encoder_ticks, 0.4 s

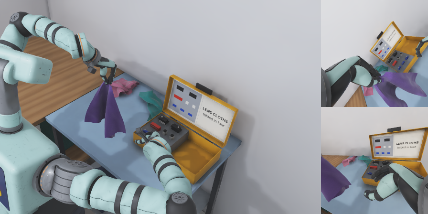R joints 64 92 -67 133 73 -24 101, 437 -159 984, -8 79 -61, 99 -2 -15, 35, tips 13 16 104, 18 64 105, 3 64 105. L joints 122 52 -73 114 118 -103 113, 441 16 1160, 0 0 -100, -98 17 0, 0, tips 12 -33 105, 18 -42 106, 4 -40 106. Torso joints 224. Base. Camera -219 -754 1910, 60 47 -65, 65 -76 6
2779,3095,1283,3558,2880,1778,3195,35,13,16,104,18,64,105,3,64,105,3439,2643,1221,3342,3386,881,3331,0,12,-33,105,18,-42,106,4,-40,106,224,0,0,2048

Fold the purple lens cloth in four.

2753,3031,1308,3536,2868,1823,3275,37,13,14,104,18,64,105,3,64,105,3439,2643,1221,3342,3387,881,3332,0,16,-60,91,16,-23,96,4,-30,100,224,0,0,2048
